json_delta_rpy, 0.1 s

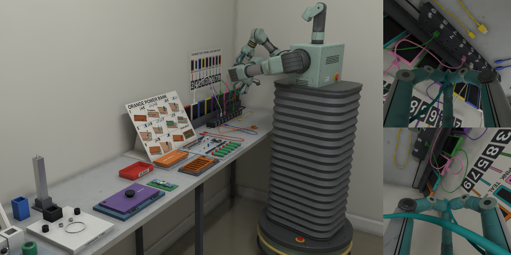R 663 -177 347, 48 11 -87, 85 18 50, 7, tips 0 -9 132, 12 6 132, -11 6 133. L 582 -56 184, 53 12 -84, -85 14 -52, 10, tips 0 10 132, 13 -6 133, -13 -5 133. Base. Camera -915 1876 679, 68 -68 -29, -71 -71 0

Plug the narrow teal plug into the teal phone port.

{"right": {"position": {"x": 5.2, "y": 1.3, "z": 0.2}, "rotation": {"roll": -0.1, "pitch": 0.7, "yaw": -0.1}, "grip": 0.04}, "left": {"position": {"x": 1.6, "y": -5.7, "z": -20.4}, "rotation": {"roll": -1.7, "pitch": 1.2, "yaw": 3.4}, "grip": 0.05}}
